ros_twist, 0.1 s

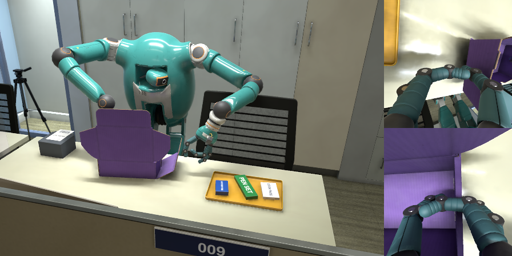R 551 -89 53, 34 8 -94, 9 -99 -5, 4, tips 0 -13 142, 12 -25 95, -12 41 145. L 519 278 75, 18 -45 -88, 8 -88 47, 22, tips 0 34 146, 12 23 112, -12 -34 147. Base. Camera 1747 442 762, -90 -13 -41, -15 99 2

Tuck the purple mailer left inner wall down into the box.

right_twist: {linear: {x: 0.000, y: 0.000, z: 0.000}, angular: {x: 0.00, y: 0.00, z: 0.00}}
right_gripper: {position: 0.006}
right_thumb: {thumb_x: 0.000, thumb_y: 0.000, thumb_z: 0.000}
right_index: {index_x: 0.000, index_y: 0.024, index_z: 0.022}
right_middle: {middle_x: 0.000, middle_y: 0.000, middle_z: 0.000}
left_twist: {linear: {x: 0.001, y: -0.051, z: 0.018}, angular: {x: 0.00, y: 0.00, z: 0.00}}
left_gripper: {position: 0.022}
left_thumb: {thumb_x: 0.000, thumb_y: 0.000, thumb_z: 0.000}
left_index: {index_x: 0.000, index_y: 0.001, index_z: -0.035}
left_middle: {middle_x: 0.000, middle_y: 0.000, middle_z: 0.000}
cmd_vel: {linear: {x: 0.000, y: 0.000}, angular: {z: 0.00}}
